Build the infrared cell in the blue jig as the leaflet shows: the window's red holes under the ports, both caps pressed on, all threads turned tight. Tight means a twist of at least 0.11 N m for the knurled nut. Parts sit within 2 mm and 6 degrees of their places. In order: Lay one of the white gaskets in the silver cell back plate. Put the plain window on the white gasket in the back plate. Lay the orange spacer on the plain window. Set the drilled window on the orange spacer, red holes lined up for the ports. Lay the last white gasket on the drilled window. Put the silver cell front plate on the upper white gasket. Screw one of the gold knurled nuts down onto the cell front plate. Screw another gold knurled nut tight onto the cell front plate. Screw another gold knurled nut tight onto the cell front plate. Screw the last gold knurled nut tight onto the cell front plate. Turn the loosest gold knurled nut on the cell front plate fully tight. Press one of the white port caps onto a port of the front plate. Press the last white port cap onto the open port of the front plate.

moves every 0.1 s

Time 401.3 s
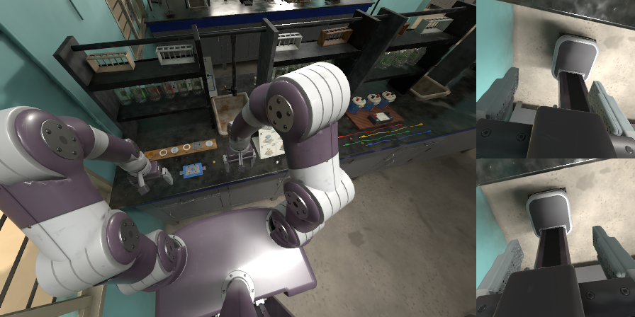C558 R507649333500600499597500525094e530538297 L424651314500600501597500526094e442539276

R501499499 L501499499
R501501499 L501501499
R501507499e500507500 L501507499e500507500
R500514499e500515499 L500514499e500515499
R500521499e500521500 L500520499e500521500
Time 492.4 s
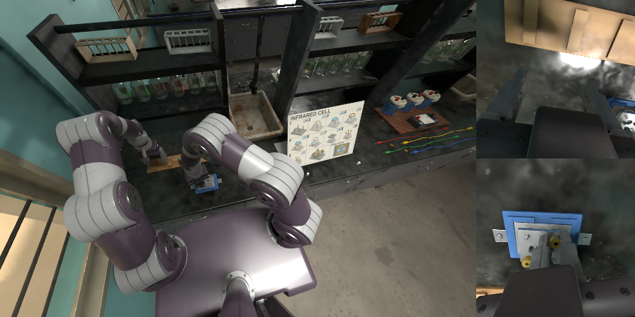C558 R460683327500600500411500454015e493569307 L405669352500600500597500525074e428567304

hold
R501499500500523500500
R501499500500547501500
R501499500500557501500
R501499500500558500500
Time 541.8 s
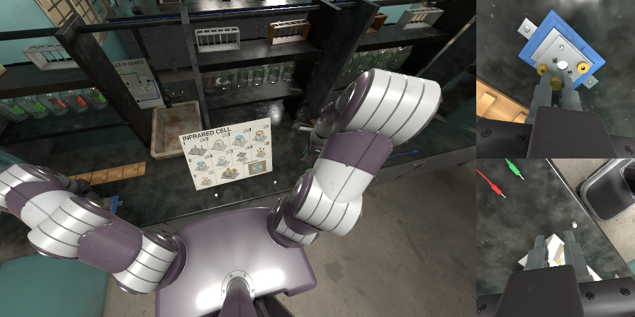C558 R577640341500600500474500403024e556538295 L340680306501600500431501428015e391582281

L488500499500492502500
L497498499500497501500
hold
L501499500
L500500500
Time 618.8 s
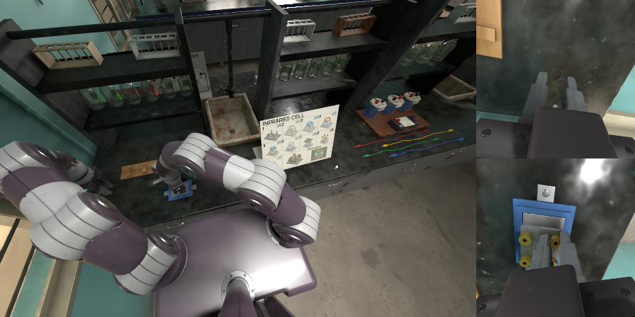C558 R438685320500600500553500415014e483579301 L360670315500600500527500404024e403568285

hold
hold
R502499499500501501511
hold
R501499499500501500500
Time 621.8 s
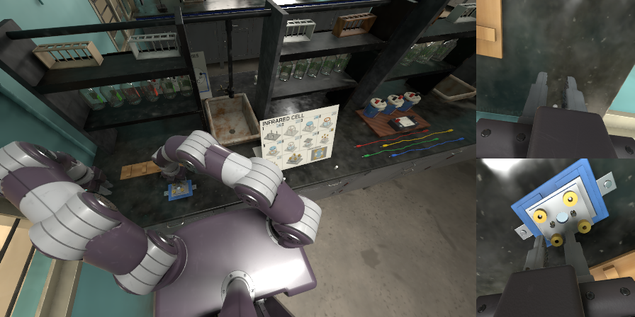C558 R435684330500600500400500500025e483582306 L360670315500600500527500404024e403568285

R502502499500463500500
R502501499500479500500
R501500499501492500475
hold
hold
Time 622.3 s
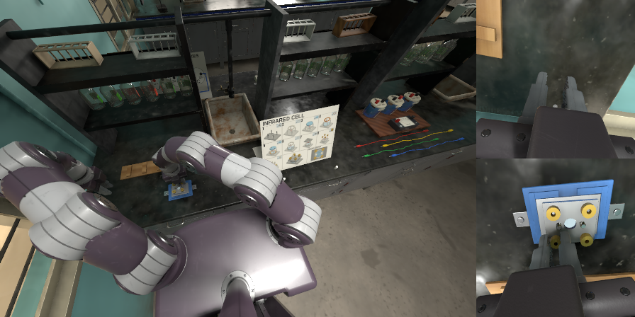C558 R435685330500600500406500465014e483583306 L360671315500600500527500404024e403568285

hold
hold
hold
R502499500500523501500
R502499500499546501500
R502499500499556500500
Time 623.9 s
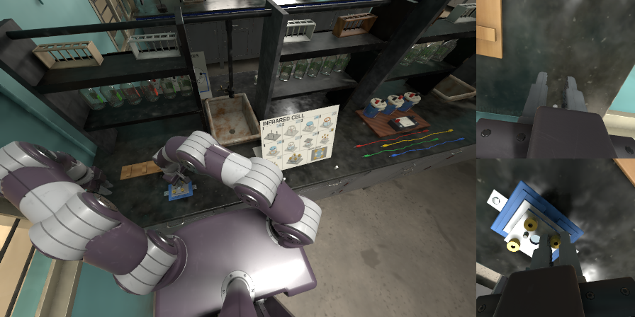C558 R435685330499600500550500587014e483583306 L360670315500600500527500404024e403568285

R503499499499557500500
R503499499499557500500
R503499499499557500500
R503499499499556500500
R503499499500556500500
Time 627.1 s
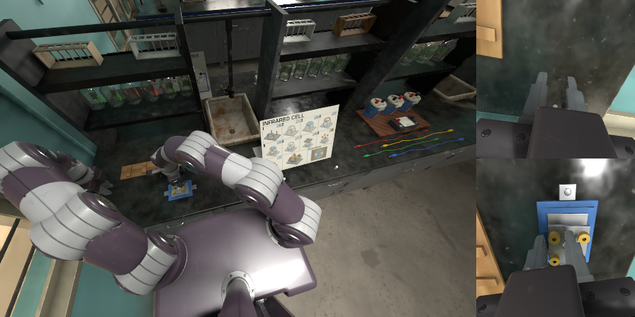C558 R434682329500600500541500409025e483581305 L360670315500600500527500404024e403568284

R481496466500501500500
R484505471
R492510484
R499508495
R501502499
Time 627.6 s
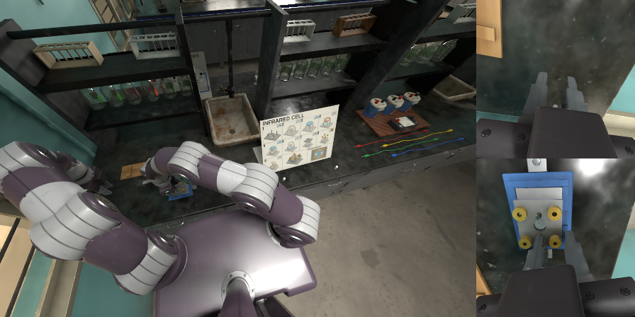C558 R428685318500600500540500408025e479584299 L360671315500600500527500404024e403568285

hold
hold
R501499499500500500475
hold
hold
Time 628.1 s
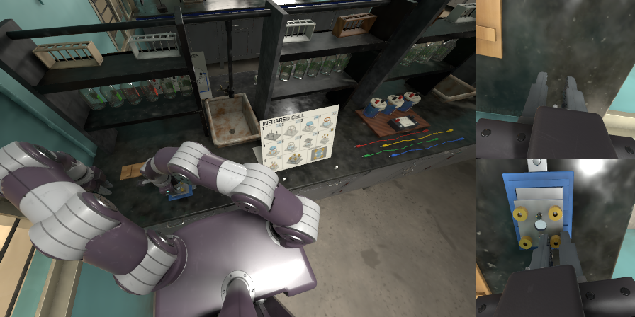C558 R428684318500600500540500408014e479584299 L360670315500600500527500404024e403568285

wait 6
R502499500
hold
hold
hold
R502499499500504500500
R502499499500507500500
R501499499500508500500
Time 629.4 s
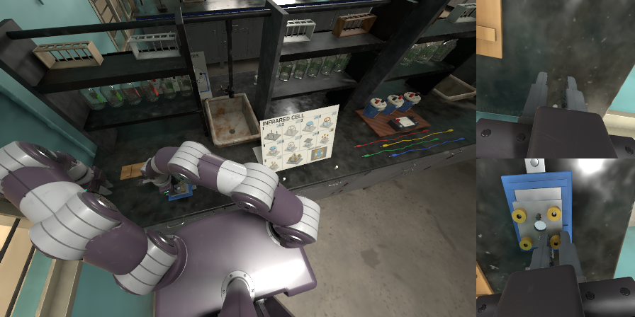C558 R428684318500600500536500407014e479584299 L360670315500600500527500404024e403568285

R501499499500507500500
R501499499500505500500
hold
R502499499500502500500
hold
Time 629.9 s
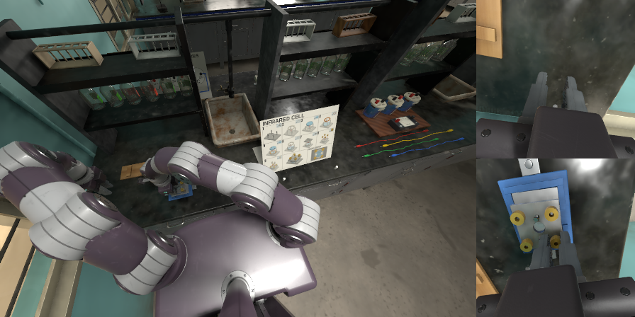C558 R428684318500600500529500404014e479584299 L360670315500600500527500404024e403568285

hold
R502499499500505501500
R502499499500509501500
R502499499500509500500
R502499499500507499500
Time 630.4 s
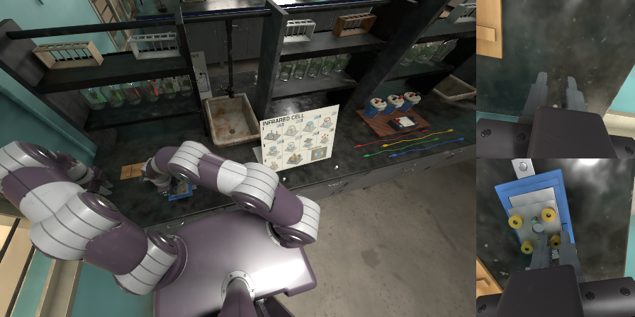C558 R428685318499600500520500402014e479584299 L360670315500600500527500404024e403568285

R502499499500505500500
R502499499500504500500
hold
hold
R502499500500501500510
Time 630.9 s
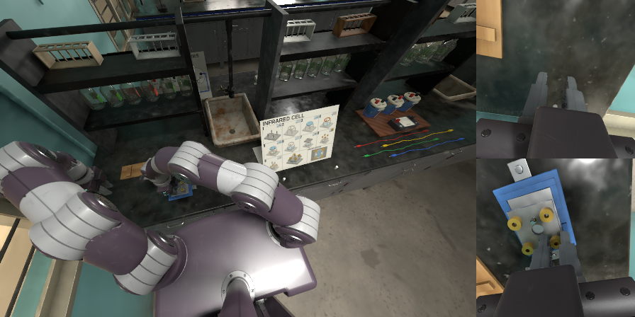C558 R428685318500600500515500401014e479584299 L360670315500600500527500404024e403568285

hold
hold
hold
R500497499
R501490499
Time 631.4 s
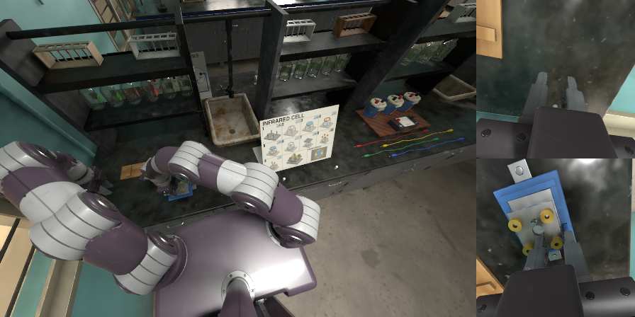C558 R428684318500600500514500401024e479584299 L360670315500600500527500404024e403568285

R505483500500500500512
R522484503500503500500
R541489506500507500500
R557494508500510500500
R564498509500511500500
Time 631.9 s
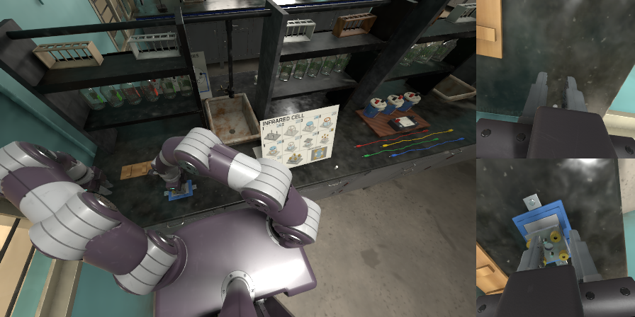C558 R443678321499600500506500400036e487572301 L360670315500600500527500404024e403568285

R567500509500511499500
R567501509500511499500
R566501510500512499500
R567501510500512499500
R567501510500511499500
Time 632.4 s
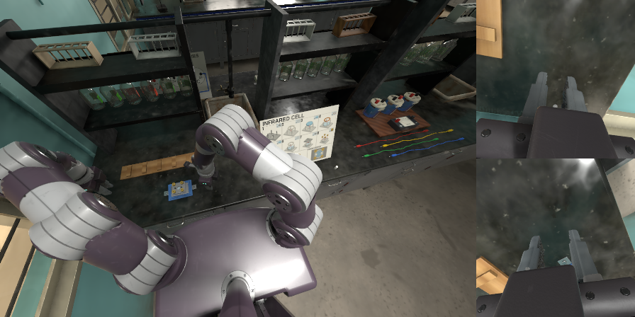C558 R476679327499600500485500401036e504562306 L360670315500600500527500404024e403568285

R567501509500511499500
R567501509500512499500
R567501510500512499500
R568501510500511498500
R568501510500511498500
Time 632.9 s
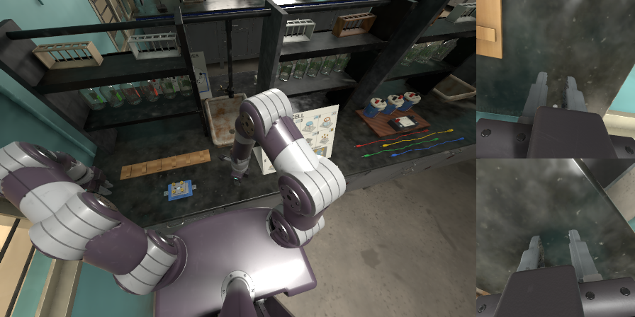C558 R510680333499600499465499406036e523558314 L360670315500600500527500404024e402568285

R565501509501511499500
R561501509501511499500
R556501508500509498500
R552501507500508498500
R551501507500508498500
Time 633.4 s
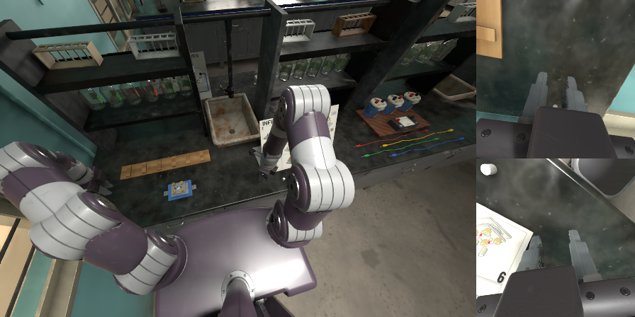C558 R539681338499600500449499414036e542557319 L359670315500600500527500404024e402568285

R551501507500509499500
R553501507500509499500
R552501507500509498500
R542501506500507498500
R529501504500505499500
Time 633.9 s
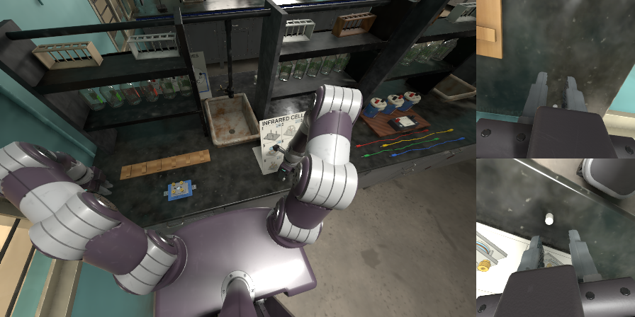C558 R564681342499600500437499423036e558559320 L359670315500600500527500404024e402568285

R516500501
hold
hold
hold
hold
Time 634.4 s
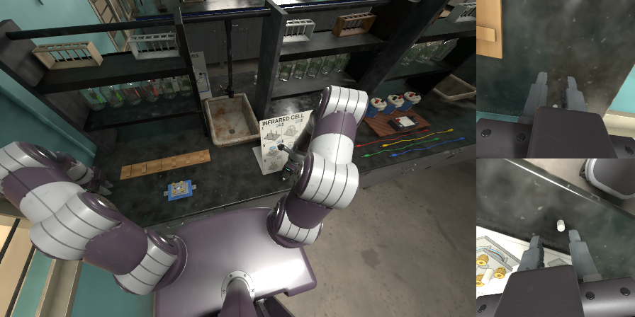C558 R568681343499600500435499424036e561559320 L359670315500600500527500404024e402568285

hold
R500500499
hold
R500500499
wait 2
R499506498
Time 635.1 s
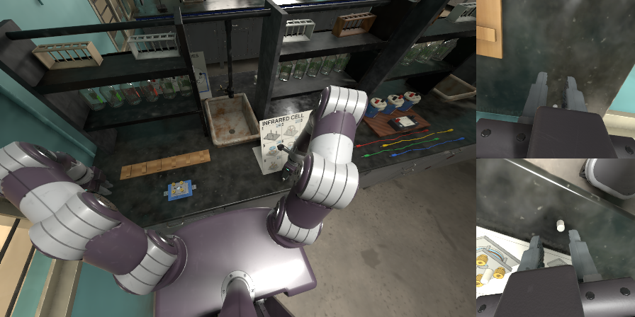C558 R567682343500600500435499424036e561560320 L359670315500600500527500404024e402568285

R497513496
R497517496
R498517496501500499500
R499515498
R499512498
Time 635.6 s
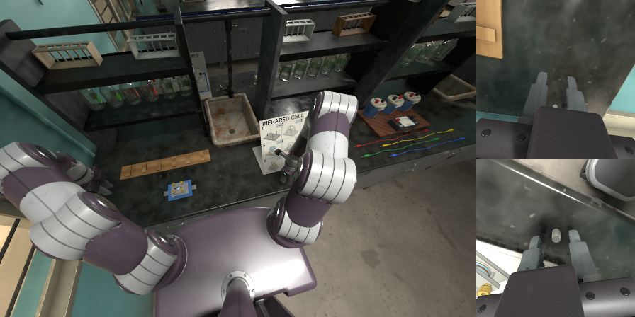C558 R566690341500600500435500424036e561566324 L359670315500600500527500404024e402568284

R500506499
hold
hold
R501499499500500500464
R501498499
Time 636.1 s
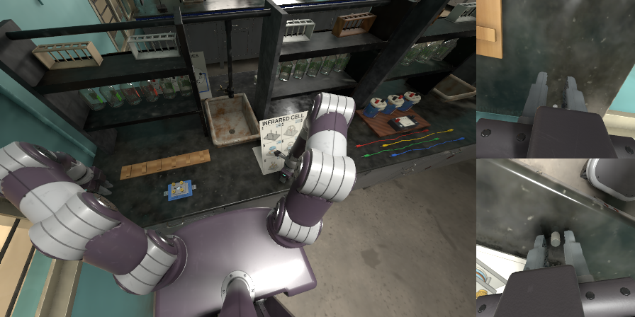C558 R566692341501600500435500424011e561567325 L359670315500600500527500404024e402568285

R501490499
R500480499
R498469499500500501500
R493464499500499501500
R476470497500495500500
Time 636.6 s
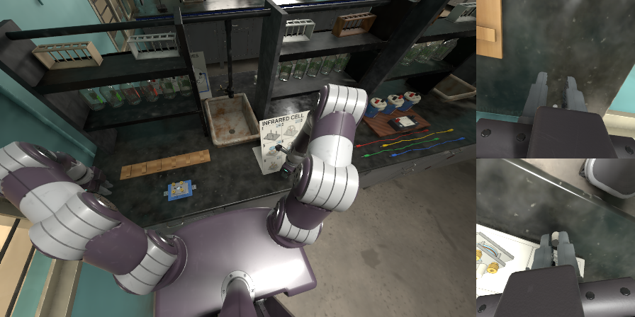C558 R564678341500600501436501423010e559558319 L359670315500600500527500404024e402568285

R458481495499491500500
R446492494499489501500
R441498493500489502500
R442501492500489502500
R444501492500489502500
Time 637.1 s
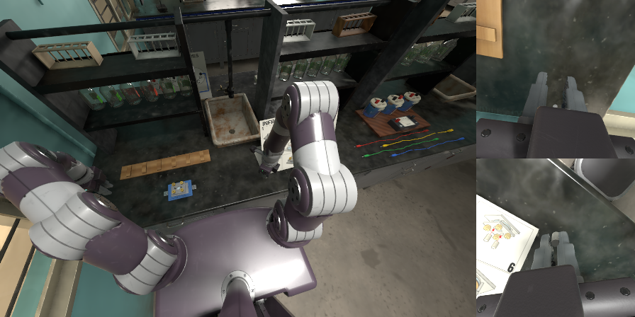C558 R536676337501600500452501412010e541553315 L359670315500600500527500404024e402568285

R441501492500488502500
R437501492500488501500
R434501491499487501500
R432501491499486502500
R431501491499486502500
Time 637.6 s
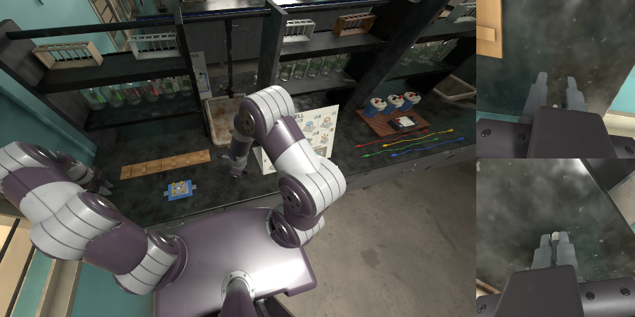C558 R503676333502600501474501404010e521555311 L360671315500600500527500404024e402568285

R431501491500487502500
R431502490500487502500
R431502490499486502500
R432502491499486502500
R432501491500487502500
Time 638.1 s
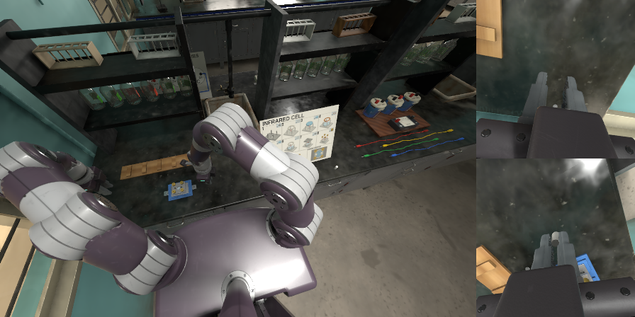C558 R467677328501600500497500400010e501562306 L360670315500600500527500404024e403568285

R432501491500487501500
R432502491500486501500
R433502491500487501500
R438501492500488502500
R453501494500490502500
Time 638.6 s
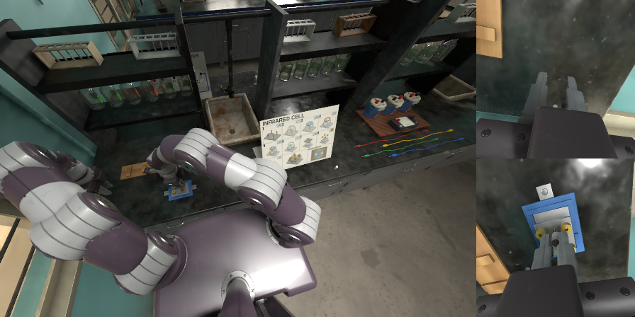C558 R434677324501600500520500402010e484576302 L360671315500600500527500404024e403568285

R470501495500494502500
R487500497500497501500
hold
R500500499
hold
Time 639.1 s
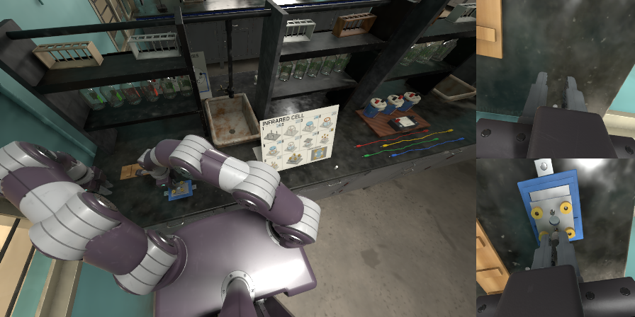C558 R428678323500600500524500403010e480581301 L360670315500600500527500404024e403568285

hold
R501503499
R501507499
R501508499
R501508499
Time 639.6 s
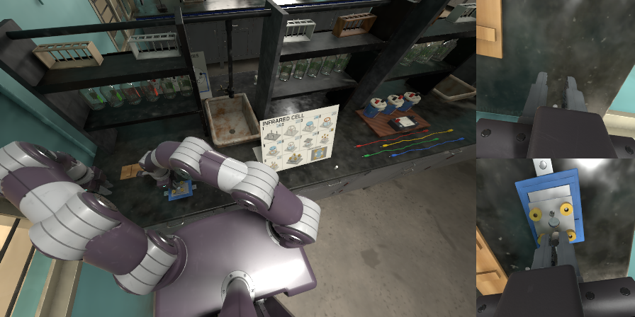C558 R428681323500600500524500403010e479583301 L360670315500600500527500404024e403568285

R502506499
R502504499
hold
hold
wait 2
R501502499
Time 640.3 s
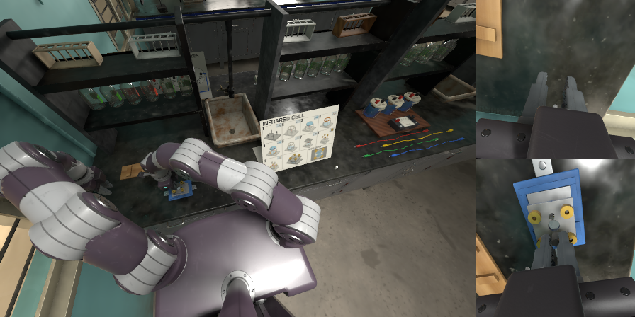C558 R428683323500600500524500403010e479584301 L360670315500600500527500404024e403568285

R501505499
R502508499
R502510499
R502511499
R502510499
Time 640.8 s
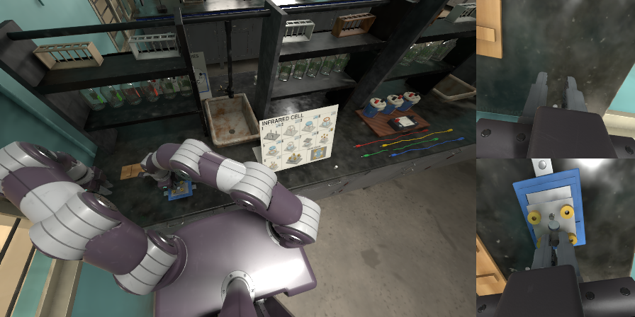C558 R427683324500600501524501403010e478585302 L359670315500600500527500404024e402568285

R502507499
R502504499
R502502499
R502500499
hold
hold
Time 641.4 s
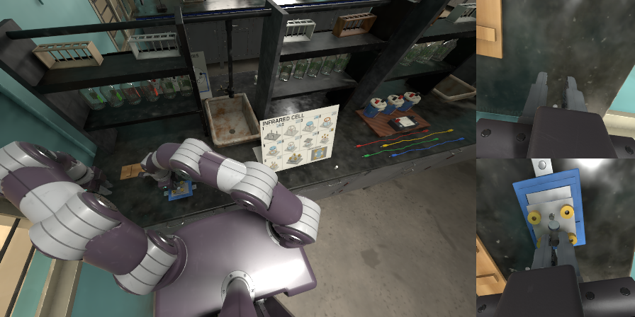C558 R428683323500600500524500403010e479584302 L360670315500600500527500404024e403568285

R502498499
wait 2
R501497499
hold
R501497499500500500511
hold
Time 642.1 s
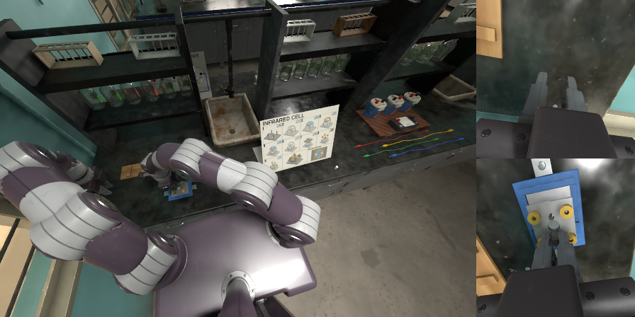C558 R428683323500600500524500403012e479584301 L360670315500600500527500404024e403568284

hold
hold
R502495500
R503486500
R516483501500500500515
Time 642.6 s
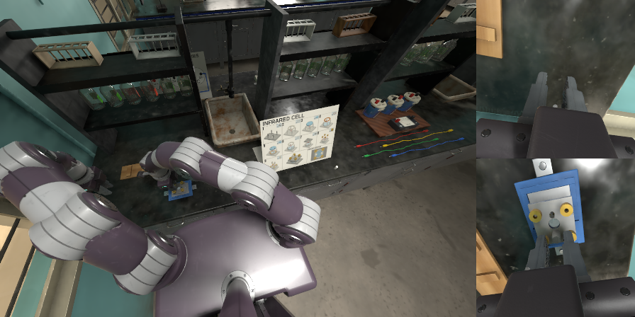C558 R428680323500600500524500403021e480582301 L360671315500600500527500404024e403568285

R538488503
R557494506
R567497507500501500500
R570499508
R570499508500501499500
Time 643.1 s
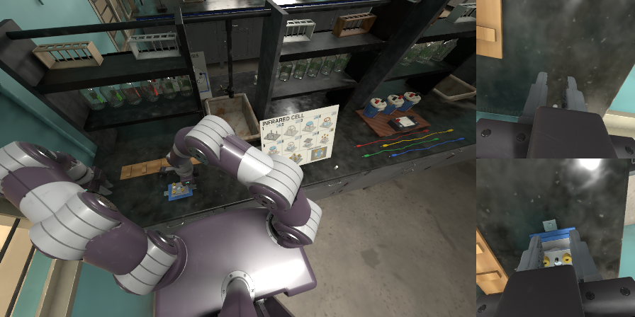C558 R455677327499600500523501403036e494567304 L360670315500600500527500404024e403568285

R570500507
R571500507500501499500
R571500507
R571499507
R571500507500501498500
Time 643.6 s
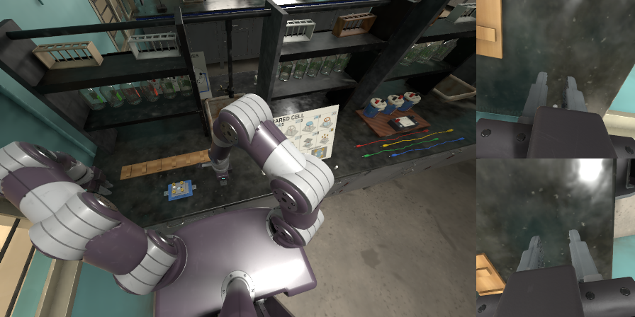C558 R491677332498600500522501403036e512558310 L360670315500600500527500404024e403568285

R571500507
R570501507
R570501507
R567501506500501499500
R561501506
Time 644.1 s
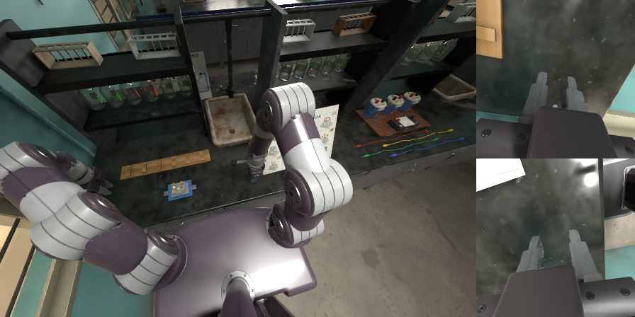C558 R526678336498600500521500402036e533555315 L359670315500600500527500404024e402568285

R554502505500501498500
R549502505
R547501506
R548501507
R550502508
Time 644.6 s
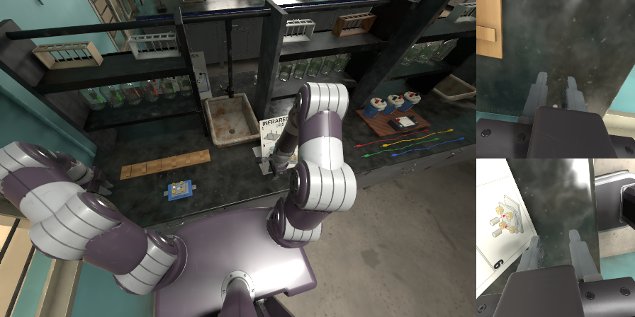C558 R551679340498600500520500402036e550556318 L359670315500600500527500404024e402568285

R551502509500501498500
R552502509
R553501510
R554501510
R555502510500501499500
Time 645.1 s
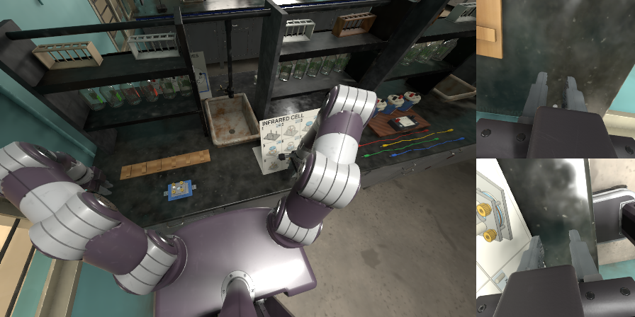C558 R577679346499600500519500402036e566559319 L359670315500600500527500404024e402568285

R555502510
R556502511
R558502511
R559502511500501498500
R560502511
